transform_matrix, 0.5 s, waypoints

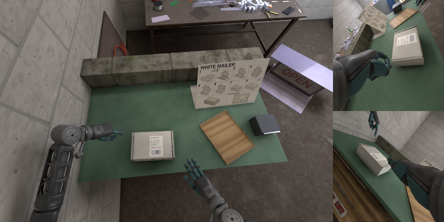R 177 -142 972, 27 12 -96, 88 38 29, 29, tips 55 104 75, 26 141 100, 5 153 102, -18 147 96. L 411 268 1031, -4 10 -99, -47 88 10, 0, tips 33 -78 95, 29 -110 121, 5 -40 64, -10 -38 59. Base. Head -5 66. Camera 219 -5 1741, 41 -4 -91, -9 -100 0
right matrix: -0.395 0.879 0.265 0.177 0.918 0.377 0.120 -0.142 0.006 0.291 -0.957 0.972; gripper: 0.029; thumb: 0.055 0.104 0.075; index: 0.026 0.141 0.100; middle: 0.005 0.153 0.102; ring: -0.018 0.147 0.096
left matrix: -0.883 -0.467 -0.038 0.411 -0.469 0.878 0.097 0.268 -0.012 0.103 -0.995 1.031; gripper: 0.000; thumb: 0.033 -0.078 0.095; index: 0.029 -0.110 0.121; middle: 0.005 -0.040 0.064; ring: -0.010 -0.038 0.059
base: 0.000 0.000 0.000
head: -0.088 1.151

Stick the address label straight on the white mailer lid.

right matrix: -0.395 0.880 0.265 0.177 0.919 0.377 0.120 -0.141 0.006 0.291 -0.957 0.972; thumb: 0.055 0.104 0.074; index: 0.026 0.144 0.096; middle: 0.004 0.153 0.103
left matrix: -0.886 -0.461 -0.041 0.381 -0.463 0.883 0.080 0.178 -0.001 0.090 -0.996 0.994; thumb: 0.033 -0.078 0.094; index: 0.029 -0.109 0.121
